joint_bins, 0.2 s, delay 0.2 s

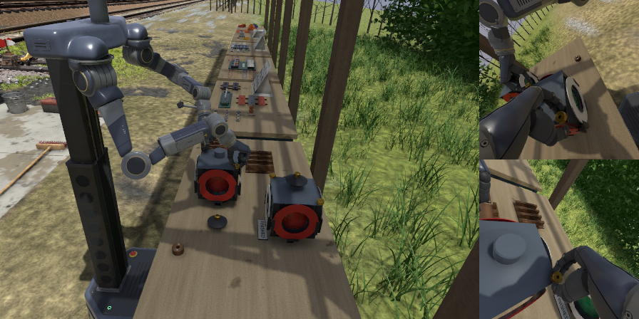R joints 29 33 -53 86 36 -69 -14, 538 -75 214, 0 0 -100, 76 65 0, 17, tips 13 31 124, 24 63 125, 6 64 125, -10 42 56, -22 42 51. L joints 60 60 -107 109 70 -50 -23, 379 85 214, 0 1 -100, -32 95 1, 32, tips 15 -24 124, 23 -70 126, 6 -70 125, -10 -41 65, -22 -39 60. Torso joints 819. Base. Camera 553 -1158 841, 0 87 -48, 100 3 5

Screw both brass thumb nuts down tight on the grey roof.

101 125 135 128 73 106 213 7 128 128 128 128 128 128 128 128 128 128 128 128 128 128 128 141 84 118 142 43 85 206 84 128 128 128 128 128 128 128 128 128 128 128 128 128 128 128 128 128 128 128
